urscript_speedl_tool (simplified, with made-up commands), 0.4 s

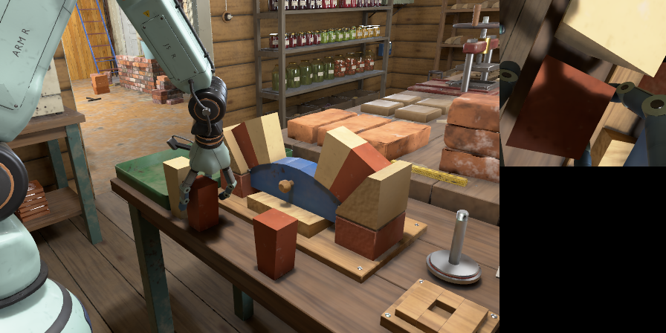R -111 390 826, -9 94 33, 77 -14 63, 76, tips 0 -77 147, 26 15 147, -27 15 147. Base. Camera 454, -2 37 93, 100 4 0

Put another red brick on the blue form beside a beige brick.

speedl(in_tool([0.000, 0.000, 0.000, 0.00, 0.00, 0.00]), a=5)
rq_move(194)
set_thumb([0.000, 0.050, -0.003])
set_index([-0.014, -0.007, -0.002])
set_middle([0.015, -0.009, -0.006])
set_base([0.000, 0.000, 0.000])
